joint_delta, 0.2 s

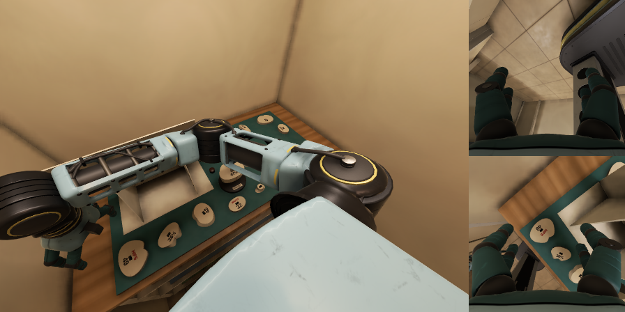R joints 74 2 -76 96 61 -93 140, 419 124 1065, 24 20 -95, 62 -78 0, 99, tips 19 -57 131, 19 58 131, -19 57 131, -19 -57 131. L joints -7 19 -82 22 -83 21 -62, -78 290 505, -42 -12 -90, 62 -76 -19, 112, tips 19 66 131, 19 -66 131, -19 -66 131, -19 66 131. Torso joints 784. Base. Head -46 50. Camera 106 -53 1479, 44 -46 -77, -72 -70 0

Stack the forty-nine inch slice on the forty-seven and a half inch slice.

R475482461491445502635499t500500500i500499500m500500500r500500500 L500494507489506502486500 B500500500
